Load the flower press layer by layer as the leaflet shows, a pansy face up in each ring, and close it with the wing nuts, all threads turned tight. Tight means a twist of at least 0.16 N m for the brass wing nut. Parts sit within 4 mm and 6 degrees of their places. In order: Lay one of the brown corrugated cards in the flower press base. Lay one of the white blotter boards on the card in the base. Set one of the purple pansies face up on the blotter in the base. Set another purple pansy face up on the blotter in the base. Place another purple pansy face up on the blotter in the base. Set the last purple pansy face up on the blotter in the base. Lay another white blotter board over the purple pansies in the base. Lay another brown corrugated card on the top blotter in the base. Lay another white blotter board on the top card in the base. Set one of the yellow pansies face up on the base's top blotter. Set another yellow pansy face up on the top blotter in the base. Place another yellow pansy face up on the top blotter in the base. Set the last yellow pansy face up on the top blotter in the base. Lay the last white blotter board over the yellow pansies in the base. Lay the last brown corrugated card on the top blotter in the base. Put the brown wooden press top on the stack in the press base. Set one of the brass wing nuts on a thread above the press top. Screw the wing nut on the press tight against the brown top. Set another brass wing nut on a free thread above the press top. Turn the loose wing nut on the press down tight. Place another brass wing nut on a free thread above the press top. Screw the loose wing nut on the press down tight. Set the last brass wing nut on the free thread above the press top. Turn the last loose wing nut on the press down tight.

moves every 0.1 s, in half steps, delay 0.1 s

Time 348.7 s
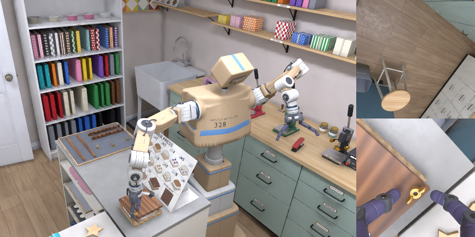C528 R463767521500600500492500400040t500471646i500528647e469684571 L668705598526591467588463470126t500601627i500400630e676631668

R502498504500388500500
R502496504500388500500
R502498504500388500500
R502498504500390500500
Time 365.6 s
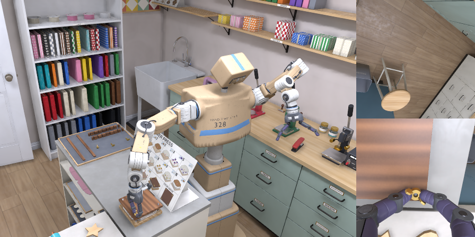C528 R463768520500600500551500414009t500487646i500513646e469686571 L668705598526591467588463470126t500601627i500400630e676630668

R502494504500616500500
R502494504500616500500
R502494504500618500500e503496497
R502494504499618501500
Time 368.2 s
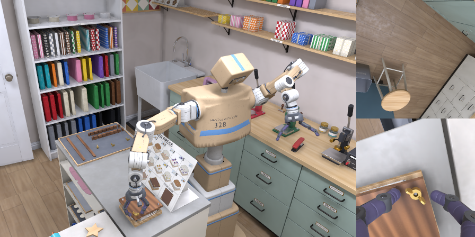C528 R463768520500600500405500469041t500471646i500528646e469686571 L668705598526591467588463470126t500601627i500400630e676631668

R502494504500426500500
R500492503500394500500
R500490503499382499500e504488498
R502492504499380499500e503484500
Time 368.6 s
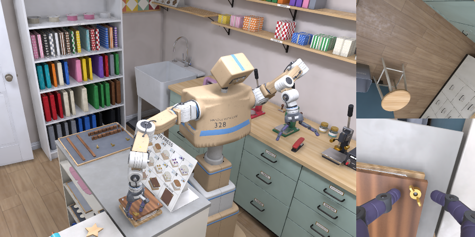C528 R463767520500600500445500416041t500471646i500528646e469685572 L668705598526591467588463470126t500601627i500400630e676631668

R502494504500378500500
R502496504500378500500
R502496504500382500500
R502496504500384500500
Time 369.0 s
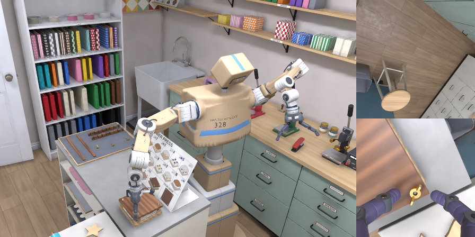C528 R463767520501600500519500402041t500471646i500528646e469683571 L668705598526591467588463470126t500601627i500400630e676631668

R502496504500386500500
R502496504500386500500
R502496504500388500500
R502496504500386500500
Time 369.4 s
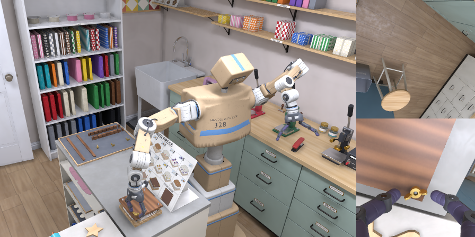C528 R463767520500600501586500448041t500471646i500528646e469682571 L668705598526591467588463470126t500601627i500400630e676631668

R502496504500384500500
R502496504499384499500
R502496504499384499500
R502496504499386501500e506504497
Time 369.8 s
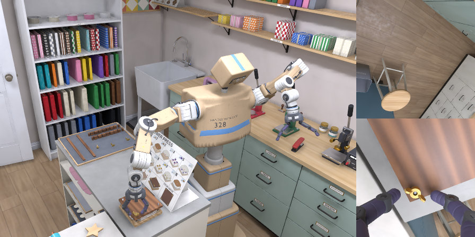C528 R463767521501600501595499530041t500471646i500528646e469681571 L668705598526591467588463470126t500601627i500400630e676631668

R500496503499386501500
R499496504500386500500
R502496504500386500500
R502496504500386500500e501504496
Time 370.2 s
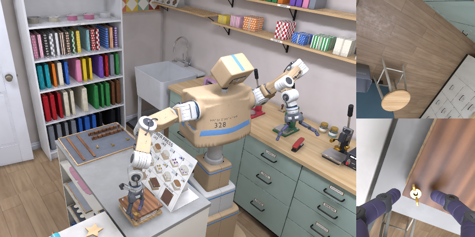C528 R463767521500600501532499595041t500471646i500528646e469680571 L668705598526591467588463470126t500601627i500400630e676631669

R502496504500386500500
R502496504500410500500
R503496503499454499500
hold
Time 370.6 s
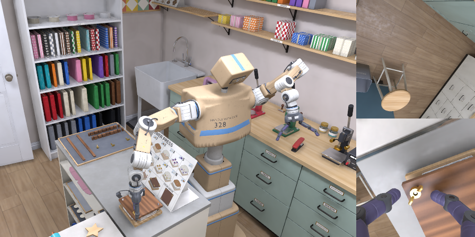C528 R463767520500600500472499596041t500471646i500528646e469681571 L668705598526591467588463470126t500601627i500400630e676631668

hold
hold
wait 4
R500500503t500504500i500496500
R500502503
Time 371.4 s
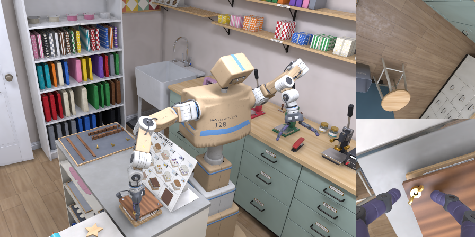C528 R463767520500600500471500596041t500471646i500528646e469681572 L668705598526591467588463470126t500601627i500400630e676631668

Rt500504500i500496500
R502498504t500504500i500496500
Rt500504500i500496500
Rt500504500i500496500
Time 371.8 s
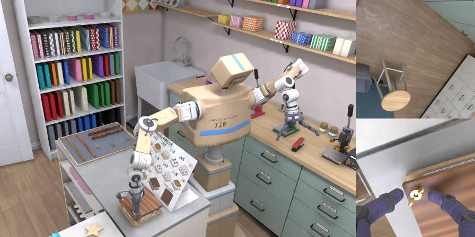C528 R463768520500600500471500596031t500476646i500524646e469681571 L668705598526591467588463470126t500601627i500400630e676631668

Rt500504500i500496500
Rt500504500i500496500
R502498504t500504500i500496500
Rt500504500i500496500
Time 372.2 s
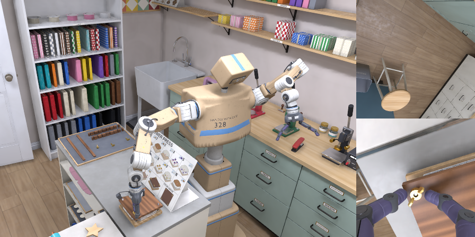C528 R463768520500600500471500596022t500481646i500519646e469681571 L668705598526591467588463470126t500601627i500400630e676631668

Rt500504500i500496500
Rt500504500i500496500
Rt500504500i500496500
R500496506500508500500t500501500i500499500
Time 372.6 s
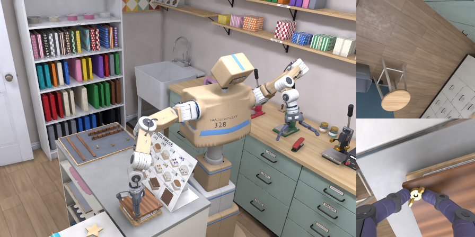C528 R463769520500600500471500596013t500485646i500515646e469681571 L668705598526591467588463470126t500601627i500400630e676631668

R500496506500548500500t500506497i500491496
R500496503500590500500t500512494i500481491
R500496503501610501500t500517492i500476488
R502496504501616501500i500477489
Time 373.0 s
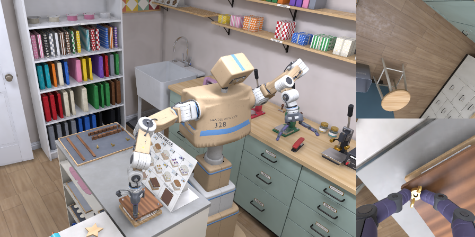C528 R463769520500600500504500600010t500487645i500513646e469682571 L668705598526591467588463470126t500601627i500400630e676631668

R502496504499618501500
R500496506499618501500
R502496504500616500500
R502496504500616500500
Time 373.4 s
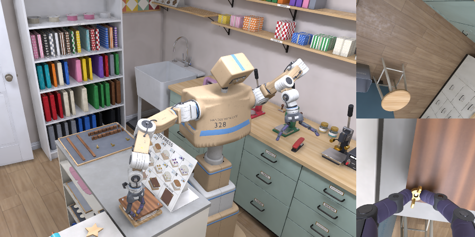C528 R463769520500600500584500555009t500488645i500513646e469685571 L668705598526591467588463470126t500601627i500400630e676631669

R502496504500618500500
R502496504500616500500e506498494
R502496504500616500500
R502494504500618500500
